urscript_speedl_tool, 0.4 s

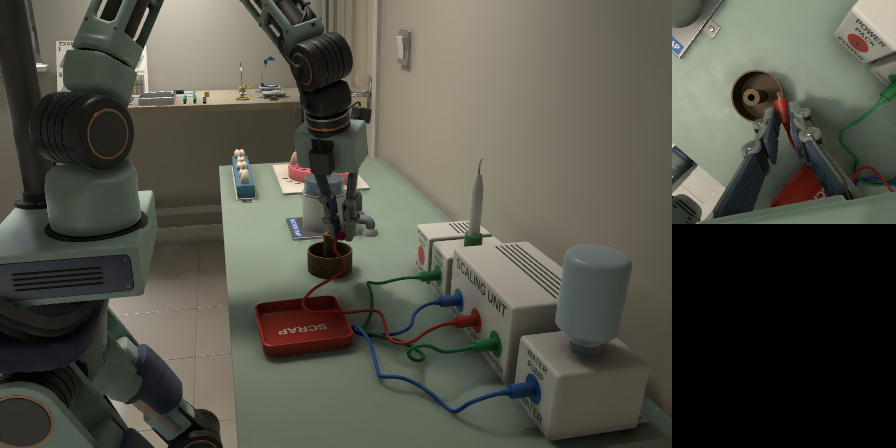R 9 349 912, 11 96 25, 92 -1 -38, 14. Base. Camera 450, 0 35 94, 100 0 0

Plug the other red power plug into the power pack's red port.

speedl(in_tool([0.018, 0.051, 0.038, -0.27, 0.03, 0.68]), a=5)
rq_move(255)
set_base([0.000, 0.000, 0.000])
